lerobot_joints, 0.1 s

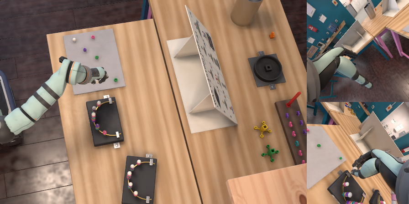R joints 66 93 -34 98 110 -83 47, 566 -401 164, 1 0 -100, 100 7 1, 7, tips 13 29 104, 20 47 106, 6 50 105. L joints 109 75 -45 104 131 -128 99, 513 225 315, 0 0 -100, -100 0 0, 81, tips 13 10 103, 18 -89 104, 3 -90 105. Torso joints 161. Base. Camera 340 -1145 1874, 21 32 -92, 93 -34 9
{"right_j1.pos": 66.4, "right_j2.pos": 93.1, "right_j3.pos": -33.7, "right_j4.pos": 98.4, "right_j5.pos": 110.2, "right_j6.pos": -82.8, "right_j7.pos": 46.7, "right_grip.pos": 9, "right_thumb_x.pos": 12.7, "right_thumb_y.pos": 28.9, "right_thumb_z.pos": 104.5, "right_index_x.pos": 19.9, "right_index_y.pos": 47.4, "right_index_z.pos": 105.5, "right_middle_x.pos": 5.6, "right_middle_y.pos": 49.9, "right_middle_z.pos": 105.2, "left_j1.pos": 108.6, "left_j2.pos": 75.3, "left_j3.pos": -45.0, "left_j4.pos": 104.1, "left_j5.pos": 131.3, "left_j6.pos": -127.9, "left_j7.pos": 98.5, "left_grip.pos": 100, "left_thumb_x.pos": 12.8, "left_thumb_y.pos": 10.3, "left_thumb_z.pos": 103.3, "left_index_x.pos": 17.8, "left_index_y.pos": -89.0, "left_index_z.pos": 104.3, "left_middle_x.pos": 3.4, "left_middle_y.pos": -89.5, "left_middle_z.pos": 105.2, "t1.pos": 160.8, "forward.pos": 0.0, "left.pos": 0.0, "turn_left.pos": 0.0}

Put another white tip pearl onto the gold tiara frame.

{"right_j1.pos": 61.5, "right_j2.pos": 99.3, "right_j3.pos": -31.3, "right_j4.pos": 94.1, "right_j5.pos": 116.6, "right_j6.pos": -79.5, "right_j7.pos": 36.5, "right_grip.pos": 0, "right_thumb_x.pos": 13.5, "right_thumb_y.pos": 38.3, "right_thumb_z.pos": 101.3, "right_index_x.pos": 19.1, "right_index_y.pos": 43.6, "right_index_z.pos": 103.5, "right_middle_x.pos": 5.3, "right_middle_y.pos": 44.9, "right_middle_z.pos": 103.3, "left_j1.pos": 108.6, "left_j2.pos": 75.3, "left_j3.pos": -45.1, "left_j4.pos": 104.1, "left_j5.pos": 131.2, "left_j6.pos": -128.0, "left_j7.pos": 98.5, "left_grip.pos": 100, "left_thumb_x.pos": 12.8, "left_thumb_y.pos": 10.3, "left_thumb_z.pos": 103.3, "left_index_x.pos": 17.8, "left_index_y.pos": -89.0, "left_index_z.pos": 104.3, "left_middle_x.pos": 3.4, "left_middle_y.pos": -89.5, "left_middle_z.pos": 105.2, "t1.pos": 160.8, "forward.pos": 0.0, "left.pos": 0.0, "turn_left.pos": 0.0}
